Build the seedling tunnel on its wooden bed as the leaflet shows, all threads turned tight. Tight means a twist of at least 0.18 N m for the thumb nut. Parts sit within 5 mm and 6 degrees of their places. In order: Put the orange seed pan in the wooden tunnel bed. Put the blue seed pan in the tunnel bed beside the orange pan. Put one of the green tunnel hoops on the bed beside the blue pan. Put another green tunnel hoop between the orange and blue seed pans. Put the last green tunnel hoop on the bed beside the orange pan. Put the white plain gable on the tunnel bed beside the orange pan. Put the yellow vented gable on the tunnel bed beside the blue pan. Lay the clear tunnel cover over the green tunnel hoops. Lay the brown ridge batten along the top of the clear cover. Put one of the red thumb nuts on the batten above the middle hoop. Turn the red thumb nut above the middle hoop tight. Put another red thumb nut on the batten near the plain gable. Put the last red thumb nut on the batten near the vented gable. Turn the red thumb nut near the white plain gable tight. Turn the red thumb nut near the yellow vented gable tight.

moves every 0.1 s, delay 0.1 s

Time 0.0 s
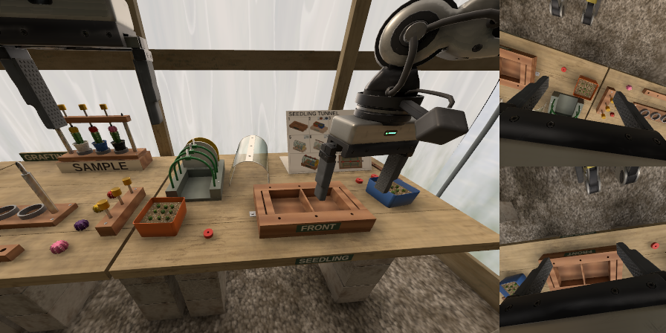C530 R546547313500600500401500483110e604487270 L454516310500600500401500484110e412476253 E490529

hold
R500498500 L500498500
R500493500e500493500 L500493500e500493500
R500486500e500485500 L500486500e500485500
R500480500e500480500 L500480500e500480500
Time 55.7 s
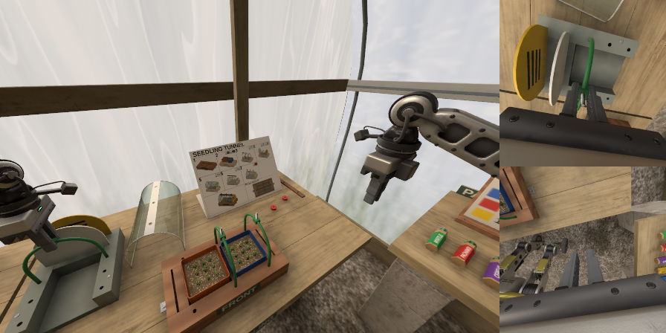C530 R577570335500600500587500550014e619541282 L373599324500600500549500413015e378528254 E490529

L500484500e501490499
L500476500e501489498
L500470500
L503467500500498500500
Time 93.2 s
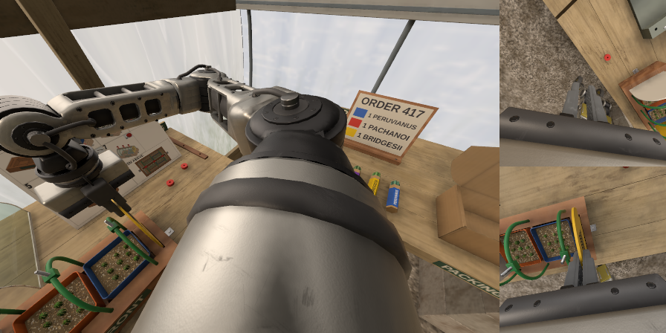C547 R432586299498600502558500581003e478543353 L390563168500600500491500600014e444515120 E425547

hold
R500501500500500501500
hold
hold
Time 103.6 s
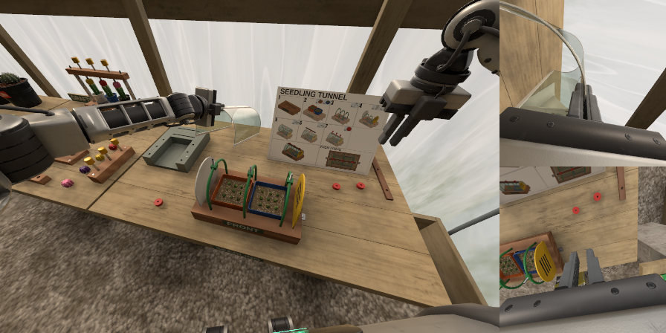C547 R583565333500600500597500475014e622534277 L475577400534543584517410539003e413540298 E494547

hold
L500492500
L500482500
L500467500501501500500
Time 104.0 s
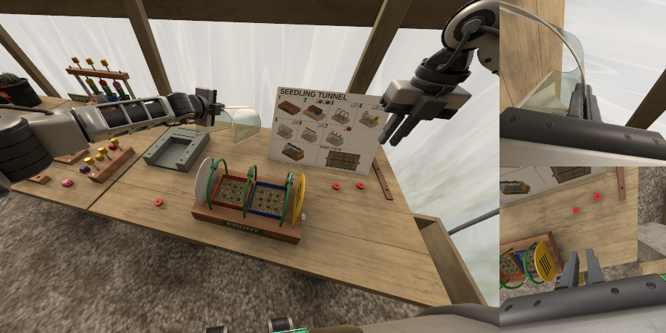C548 R583565333500600500597500475014e622533277 L475577400534543583517410540003e413539298 E494547

L500455499
L500446498502501499500
L501444497502502499500e496467496
R500500500 L500443496502503499500e496466494
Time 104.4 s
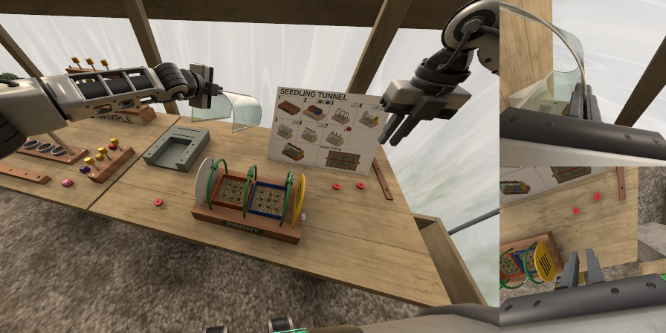C547 R583565333500600500597500475014e622534277 L475559399535543583517410539003e411529297 E494547

L500443494503505499500e495472493
L500444492503507499500e494477492
L500444489503508498500
L500448484504511498500
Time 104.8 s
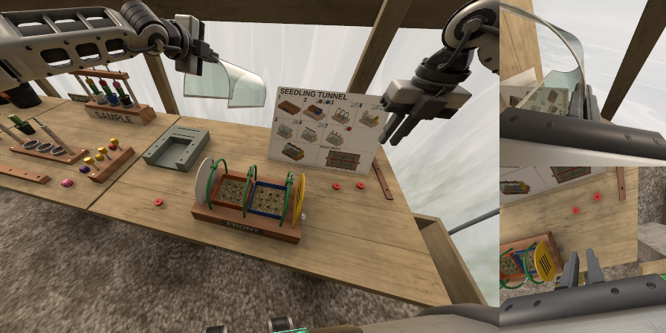C547 R583565333500600500597500475014e622533277 L476534396542541581519409536003e409515294 E494547

L500455480505514497500
L500466477506516496500
L500478475505518496500
L500490474505518496500
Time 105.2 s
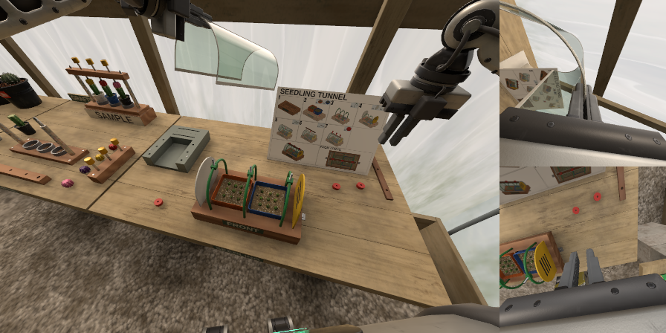C547 R583565333500600500597500475014e622534277 L476515388560535572522406527003e404514290 E494547

L500498474505518496500
L500507474504518496500
L499512474504518495500
L499518473504518495500
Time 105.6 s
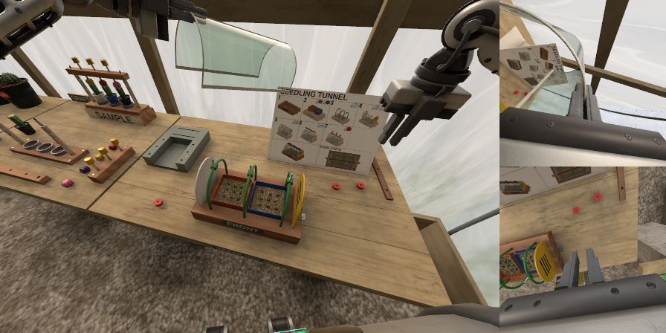C547 R583565333500600500597500475014e622534277 L476513376579527554522404515003e398525288 E494547

L499522472503518495500
L499527472502518495500
L498530472502518494500
L498534472502518494500
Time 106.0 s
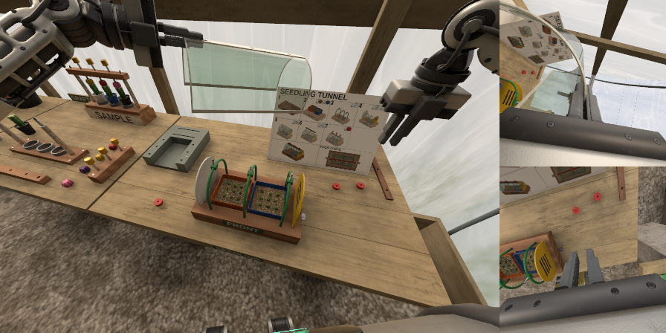C547 R583565333500600500597500475014e622534277 L475523364593519531518402505003e395538286 E494547

L498538472501518494500
L498542472501518494500
L498545472501517494500
L497547474500516495500
